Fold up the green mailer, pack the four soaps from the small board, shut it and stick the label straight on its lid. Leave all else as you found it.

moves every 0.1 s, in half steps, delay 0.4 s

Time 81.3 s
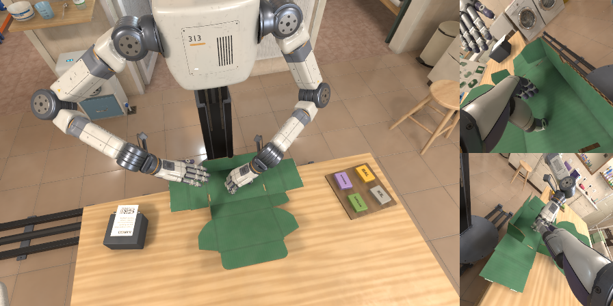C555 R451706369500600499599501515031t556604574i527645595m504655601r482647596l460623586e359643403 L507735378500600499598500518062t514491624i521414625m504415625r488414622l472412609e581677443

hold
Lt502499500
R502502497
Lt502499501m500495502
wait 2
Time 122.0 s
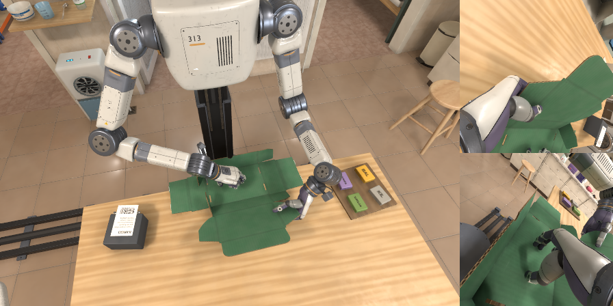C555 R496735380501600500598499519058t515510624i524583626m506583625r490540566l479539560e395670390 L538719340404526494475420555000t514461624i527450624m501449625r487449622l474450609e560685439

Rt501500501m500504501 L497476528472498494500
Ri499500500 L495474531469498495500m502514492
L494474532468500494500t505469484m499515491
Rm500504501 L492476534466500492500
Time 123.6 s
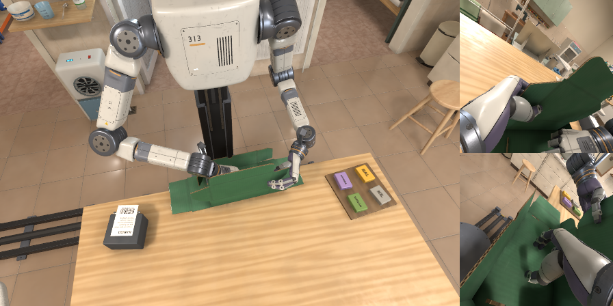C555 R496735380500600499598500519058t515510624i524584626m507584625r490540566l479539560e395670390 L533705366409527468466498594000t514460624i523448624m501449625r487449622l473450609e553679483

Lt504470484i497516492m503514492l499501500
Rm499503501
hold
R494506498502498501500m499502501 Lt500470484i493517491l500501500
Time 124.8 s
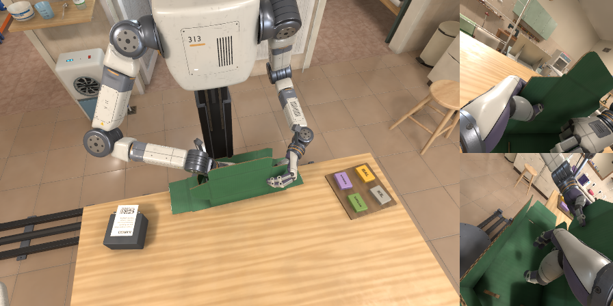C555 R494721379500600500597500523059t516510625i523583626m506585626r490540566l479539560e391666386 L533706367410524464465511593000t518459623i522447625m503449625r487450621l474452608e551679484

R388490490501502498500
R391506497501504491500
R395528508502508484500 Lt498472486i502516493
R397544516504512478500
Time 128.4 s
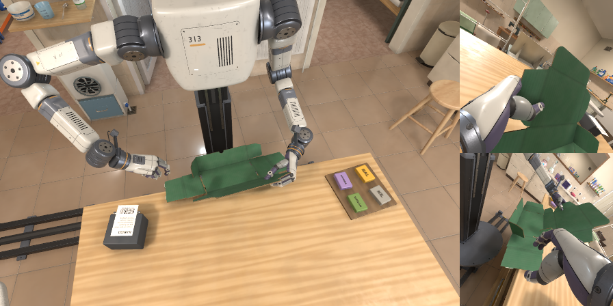C555 R430707377506600501598494517058t515510625i523583626m506583625r490540566l479539560e348623415 L532708368410524464466509593000t521457623i521444626m505453623r488455619l473451609e551679484

hold
hold
hold
L501504488503502500500
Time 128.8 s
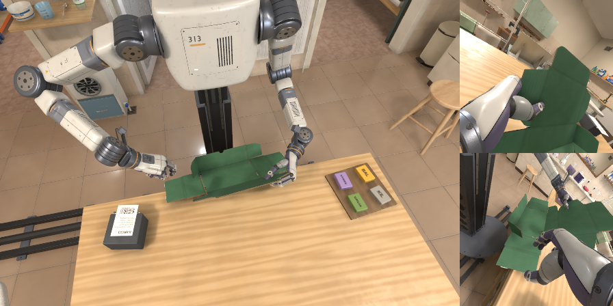C555 R433705375499600500598501519058t515510625i523583626m506583625r490540566l479539560e350629415 L532708368410524464466509593000t521457623i521444626m505453623r488455619l473451609e551679484

L503506475507504500500
L505506466512504501500t488474485m500504498
R509500501 L507506460515504503500
R548500503 L504510454518504503500
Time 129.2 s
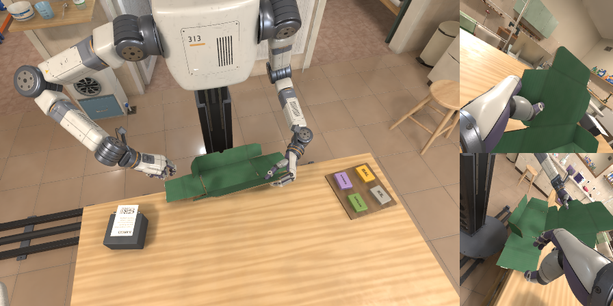C555 R433705376499600500598501519058t515510625i523583626m506583625r490540566l479539560e350629415 L532708367410525465466508594000t521457623i521444626m505453623r488455619l473451609e552679484

R590500502 L503514448519506501500
R617500499 L503518445520506500500
R619500500 L506522448520506500500
R621500504 L504524451519506501500
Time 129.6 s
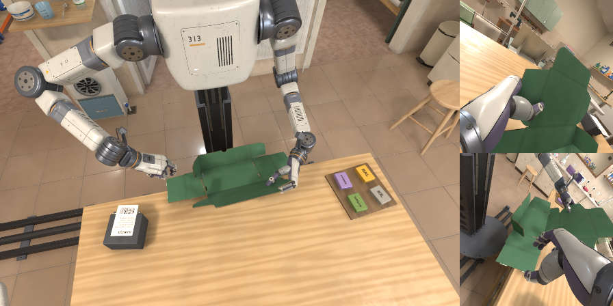C555 R436705376499600500598501519058t515510625i523583626m506583625r490540566l479539560e352633415 L533710360408526470469498595000t520458623i521444626m504453623r488455619l473451609e560681476

R617502509 L502526457517506500500
R617506513 L500524463514504501500
R613512518 L501522468513504499500
R607526519e598566492 L501518476510504500500
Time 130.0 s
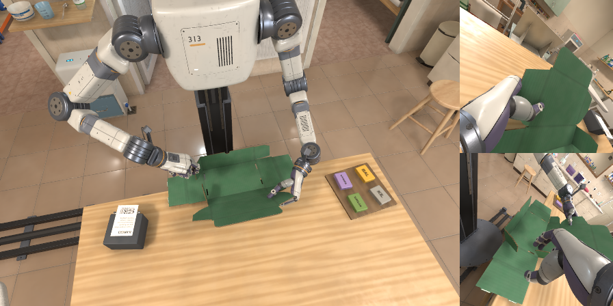C555 R460705377499600500598501519058t515510625i523583626m506583625r490540566l479539560e367657410 L534714349407529479473484595000t520458623i521444626m504453623r488455619l473451609e568682463

R593546516e586554504 L500514483507502500500
R563574509 L500508493503500500500
R535592503 L500504497
R512570501
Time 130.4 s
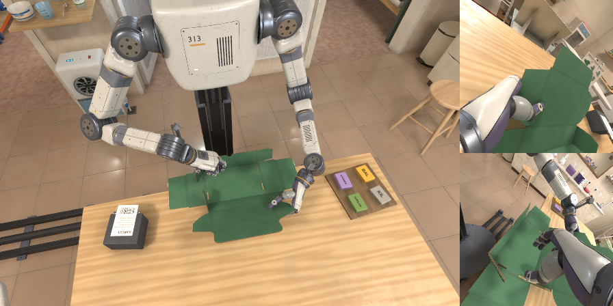C555 R483708380499600500598501519058t515510625i523583626m506583625r490540566l479539560e387673406 L534719343406530485477475594000t520458623i521444626m504453623r488455619l473451609e570682454

Lt488473485m500503499
R498504499
hold
hold
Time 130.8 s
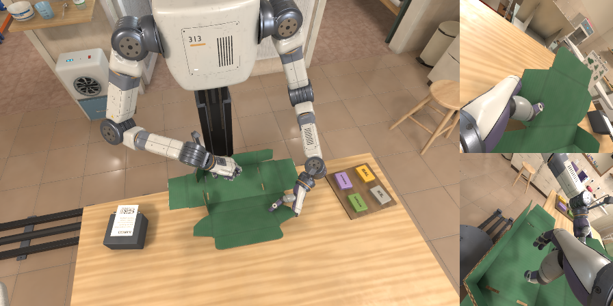C555 R492723381498600500598501519058t515510625i523583626m506583625r490540566l479539560e396678408 L534720342406530485477473593000t520457623i521444626m504453623r488455619l473451609e570682452

R504512495500520500500 L498500499
R509524491500538500500 L500500497m501504498
R512530494500546500500 L501500496
R512530494500544500500 L502500494
R509534494500528500500 L501500496m500503499
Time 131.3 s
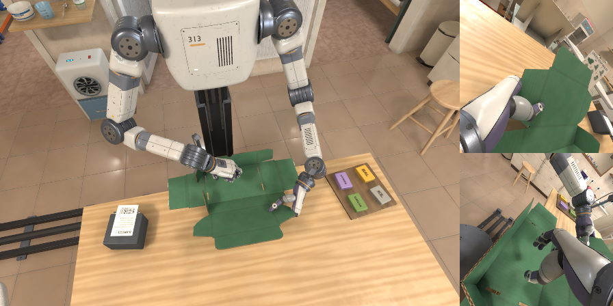C555 R492724381499600500598501517058t515510625i523583626m506583625r490540566l479539560e396679410 L534720342406530485477473593000t520457623i521444626m504453624r488455619l473451609e570682452

R504538495
R500536497
R499534502
R499522502
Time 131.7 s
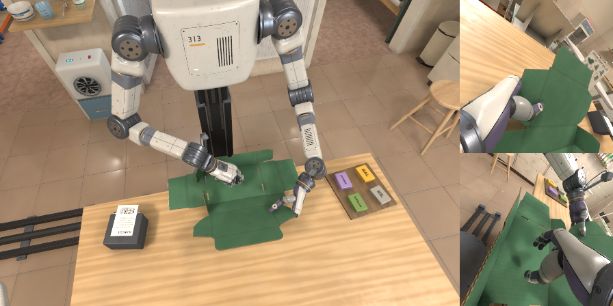C555 R494730380499600501599501487058t515510625i523583626m506583625r490540566l479539560e400682420 L534720341406530485477473593000t520457623i521444626m505453624r488455619l473451609e570683451

R496522502
R496522502500500503500i500502500
Ri501503500m501503501
Rt500501500
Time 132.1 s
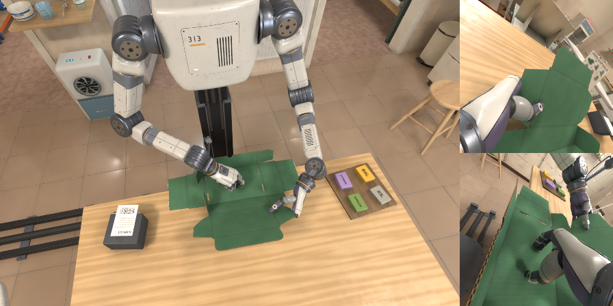C555 R495735379500600500599500485057t515510624i523582625m506582625r490540566l479539560e400682420 L534719341406531485477473593000t520457623i521444626m504452624r488455619l473451609e570682451

Ri500504500 Lt495486494i499513495m500502499
Rm500504501 Lt500501500i500501500m500501500
Ri500504500 Lt500502500i500498500m500498500r500498500l500498500
Ri500505500 Lt499504500i500496500m500495500r500495500l499496500
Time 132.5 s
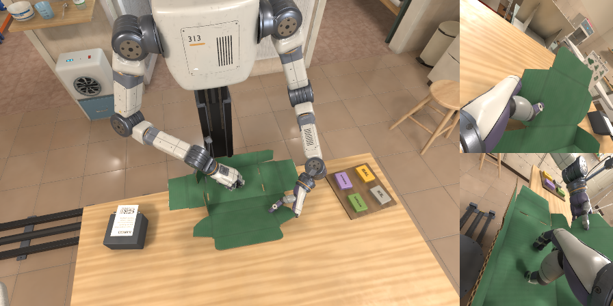C555 R495735379500600500599500485057t515510624i524581625m506582625r490540566l479539560e400682420 L534719341406530485477473593000t520457623i521444626m504452624r488455619l473451609e570683451

Rt500502500m500505501 Lt496511500i500490499m500489499r500488501l499487501
Ri500505501 Lt494527501i500476499m500474501r499472502l499477501
Ri500505501m500505502 Lt495531501i499473499m500470501r499467502l499471501
Ri500505501 Lt497521501i500481500m500478501r500476501l501478500
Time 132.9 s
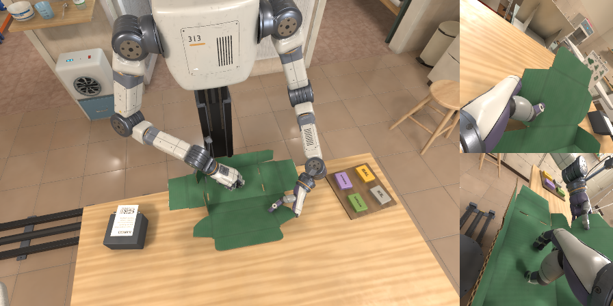C555 R495735379500600500599500485057t515510624i524582625m506582625r490540566l479539560e400682420 L534720341406531485477473594000t522460623i521441626m504450624r488453619l473449609e570683451

Ri500506501 Li500495500m500488500r500487500l501486499
Rm501505501 Ll501493499
hold
Ri501507500
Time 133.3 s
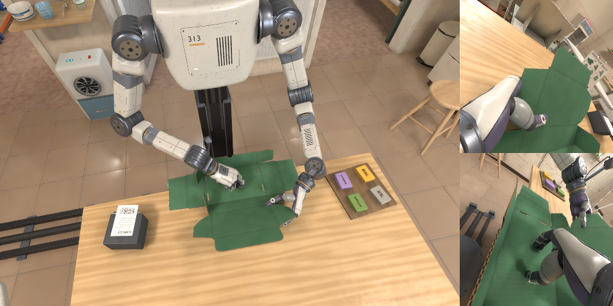C555 R495735379501600500599499485057t515510624i524582625m506583625r490540566l479539560e400682420 L534720341406530485477474594059t516490624i521414625m504420625r487419621l471419610e570683451

Rm500505501
Rm500504501
Ri501508499
Rt499501501
L517498500
